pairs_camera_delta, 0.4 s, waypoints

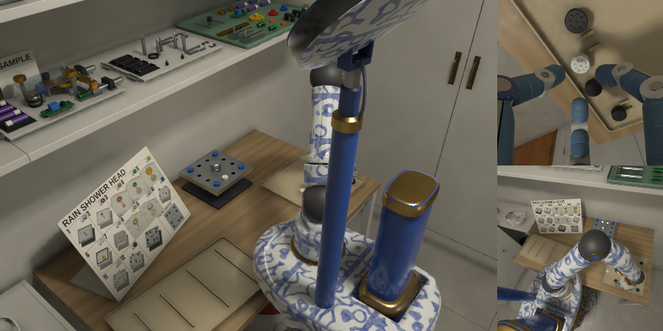R 336 68 1676, 1 81 59, 21 -58 79, 33, tips 0 -24 147, 21 12 147, -21 12 147. Base. Camera 1118, -2 -81 -59

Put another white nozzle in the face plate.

position x=+0 y=+32 z=+22 rotation rx=+0.0 ry=+0.1 rz=-0.1 thumb thumb_x=+0 thumb_y=+0 thumb_z=+0 index index_x=+0 index_y=+0 index_z=+0 middle middle_x=+0 middle_y=+0 middle_z=+0 | base forward=+0 left=+0 turn_left=+0.0
